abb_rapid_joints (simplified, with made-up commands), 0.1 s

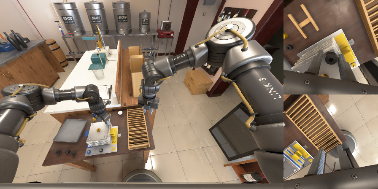R joints 110 2 -119 105 -58 12 26, 465 -37 1121, 0 0 -100, -26 -97 0, 30. L joints 79 37 -104 102 -71 -13 118, 476 264 970, 0 0 -100, -58 -81 0, 36. Torso joints 918. Base. Head 0 46. Camera 131 0 1615, 70 0 -72, 0 -100 0
T_ROB_R: MoveAbsJ [109.7,1.9,-118.5,104.7,-58.4,12.5,26.4], v10, fine, tool0;
T_ROB_R: g_MoveTo 29.7;
T_ROB_L: MoveAbsJ [78.9,36.8,-104.2,102.1,-71.4,-13.1,118.5], v10, fine, tool0;
T_ROB_L: g_MoveTo 36.4;
Set_torso [918.2];
Set_base [0.0,0.0,0.0];
Set_head [0.1,45.8];

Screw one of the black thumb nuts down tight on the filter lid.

T_ROB_R: MoveAbsJ [109.6,1.8,-118.6,104.6,-58.4,12.5,26.4], v10, fine, tool0;
T_ROB_L: MoveAbsJ [78.5,36.9,-103.7,101.9,-71.7,-13.2,144.3], v20, fine, tool0;
T_ROB_L: g_MoveTo 0.4;
Set_head [0.0,45.8];
